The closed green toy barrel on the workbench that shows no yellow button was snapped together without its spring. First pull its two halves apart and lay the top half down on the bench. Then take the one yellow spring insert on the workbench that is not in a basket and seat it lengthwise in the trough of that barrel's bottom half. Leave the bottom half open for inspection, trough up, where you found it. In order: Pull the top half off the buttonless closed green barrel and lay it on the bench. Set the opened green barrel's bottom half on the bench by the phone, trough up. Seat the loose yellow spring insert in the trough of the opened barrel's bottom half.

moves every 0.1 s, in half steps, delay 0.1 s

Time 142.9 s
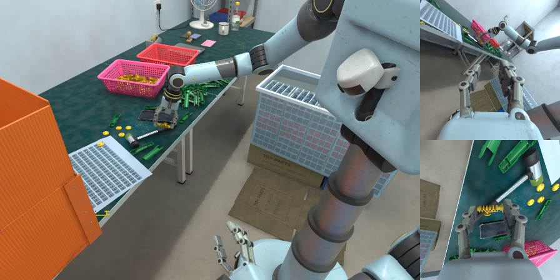C540 R459673483471596502404471500055e551600488 L516649342467500594570433525040e605621314

R512494522496538516500
R514492523498538515500
R514492523498538517500
R514492523496538518500
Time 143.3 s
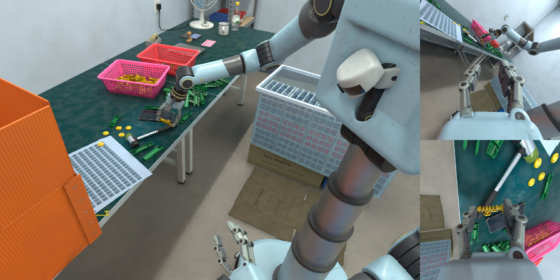C540 R462672487463592509411462526055e558597493 L516649342467500594570433525040e605621314

R512494524496536516500
R514494523495538514500
R514494523495538512500
R514496523494540510500
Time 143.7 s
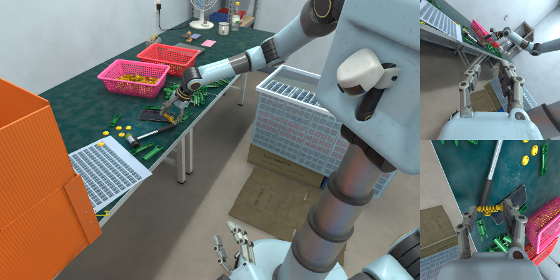C540 R464670492457588517426454549055e563595497 L516649342466500594570433525040e605621314

R516498523493540504500
R516502523490540501500
R516504523487538497500
R518506520486538495500
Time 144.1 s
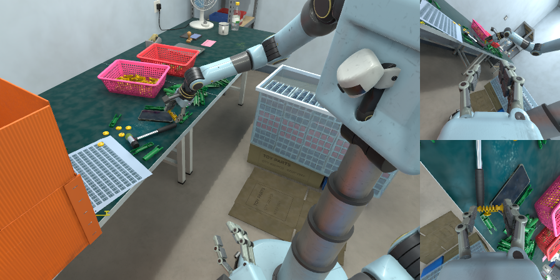C540 R467670497460589523444456570055e564594499 L516649342466500594570433525040e605621314

R518506520486538493500
R518506520486538493500
R516506521485538491500
R518506520483536492500
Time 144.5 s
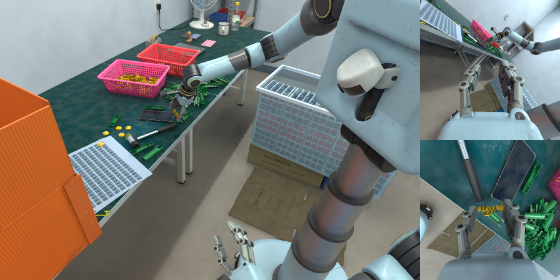C540 R471672501470592524463466587055e562593499 L516649342466500594570433525040e605621314

R518506520483536492500
R518506520484538494500
R516506521486538493500
R518506520485536491500
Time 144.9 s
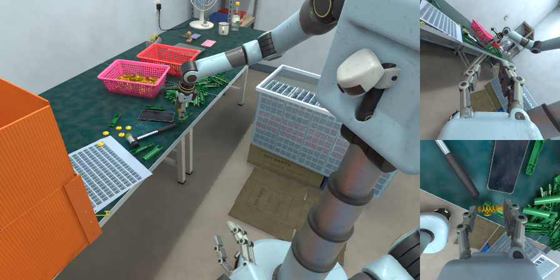C540 R474673505481596519486478597055e560591500 L516649342466500594570433525040e605621314

R517506518485536491500
R517506518483538492500
R517506518484538494500
R515504519486536493500
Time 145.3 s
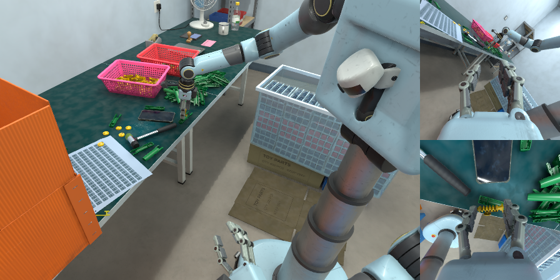C540 R478675509491599512511489599055e557590500 L516649342466500594570433525040e605621314

R515504519486536493500
R515504517486534493500
R512504515488530493500
R509504512490522494500
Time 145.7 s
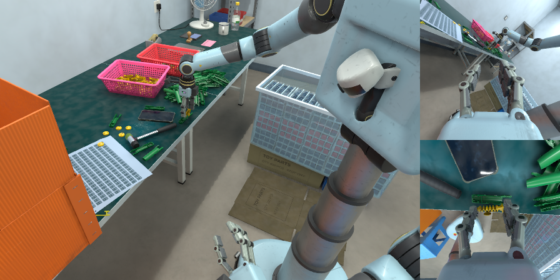C540 R481676512498600504534497594055e555588501 L516649342466500594570433525040e605621314

R508502506493514498500
R505500503498508499500
hold
R500500500
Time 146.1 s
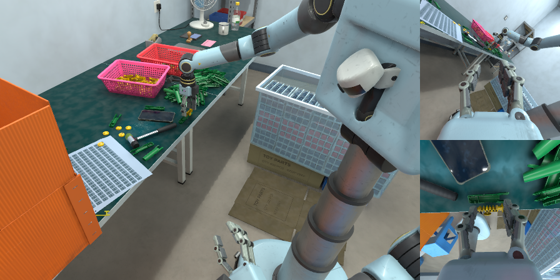C540 R482676514500600500543500590055e554588500 L516649342466500594570433525040e605621314

hold
hold
R495506505
R488514509
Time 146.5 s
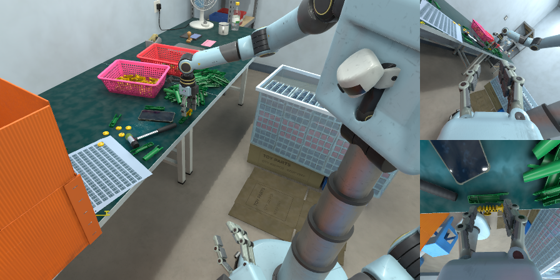C540 R482677514500600500543500590055e553588500 L516649342466500594570433525040e605621314

R486520510
R487518507
R495516503
R498512501
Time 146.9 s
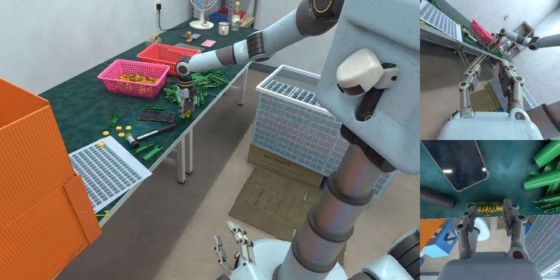C540 R479680516500600500543500590055e549591496 L516649342466500594570433525040e605621314

R500512500
R500510500
R500508500
R500506500
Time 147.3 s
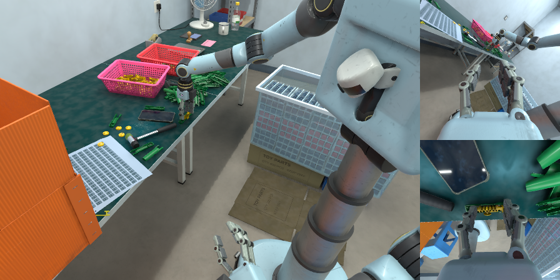C540 R479683516500600500543500590055e548592494 L516649342466500594570433525040e605621314

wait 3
R500500500
hold
hold
R500498500500500500514
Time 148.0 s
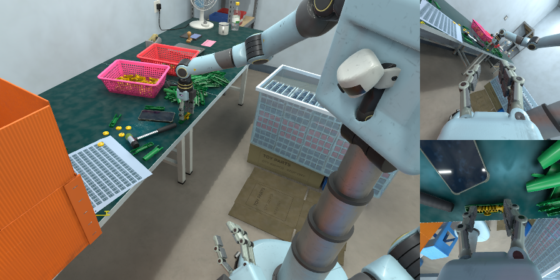C540 R479683515500600500543500590055e547592493 L516649342466500594570433525040e605621314

R500498500500500500511
hold
hold
R502496499
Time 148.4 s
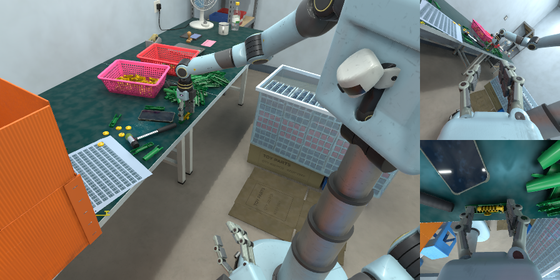C540 R479683515500600500543500590066e547592493 L516649342466500594570433525040e605621314

R502484499501500502500
R501468502501500504500
R502452501507500511500
R504444499515500517500
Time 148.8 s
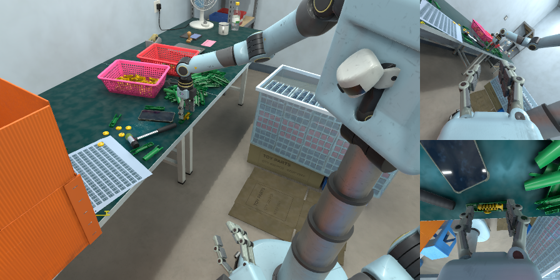C540 R479680516499600501543500590066e550591496 L516649342467500594570433525040e605621314

R509446494518500522500
R508452492519500526500
R508456492520498528500
R506456492520498528500
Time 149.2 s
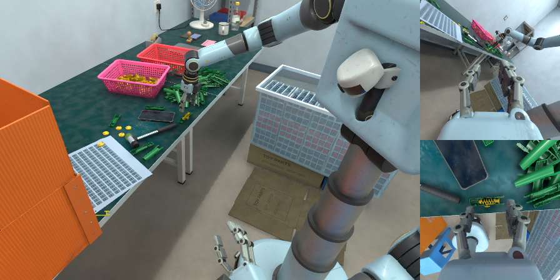C540 R480670515485598513544495590066e561579509 L516649342467500594570433525040e605621314

R506458492519500526500
R506462492516500523500
R504472493512500515500
R503482495507500511500
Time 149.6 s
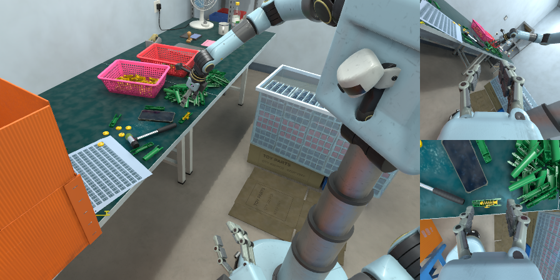C540 R481661514467591526545491589066e561561517 L516649342467500594570433525040e605621314

R501492498
R502496499
hold
hold
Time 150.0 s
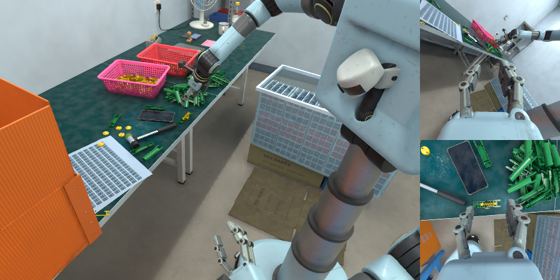C540 R482659513463588529545490589066e559556517 L516649342466500594570433525040e605621314

hold
hold
hold
hold
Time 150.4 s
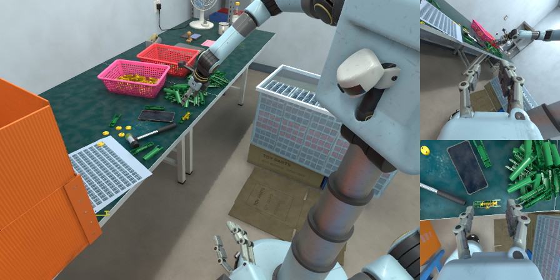C540 R482659513463588529545490589066e559555517 L516649342466500594570433525040e605621314

hold
hold
hold
hold
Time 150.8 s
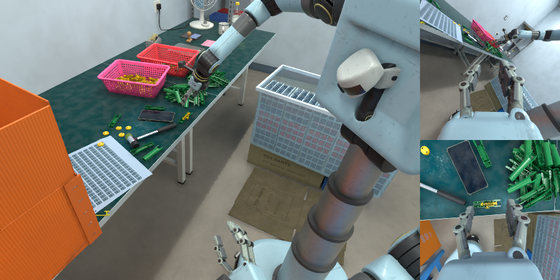C540 R482659513463588529545490589066e559555517 L516649342466500594570433525040e605621314

done
